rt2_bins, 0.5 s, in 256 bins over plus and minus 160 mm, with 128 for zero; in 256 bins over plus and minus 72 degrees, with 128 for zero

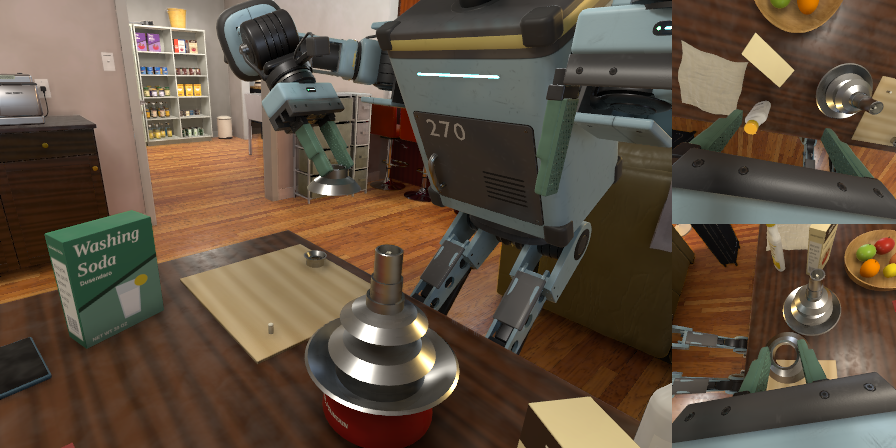R 447 18 279, -14 60 -79, 97 24 0, 37. L 464 386 327, 0 0 -100, 0 -100 0, 110. Camera 798 474 407, -57 -74 -36, -79 61 3

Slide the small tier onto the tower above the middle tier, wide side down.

0 157 225 135 127 129 114 195 128 128 128 128 128 128 0
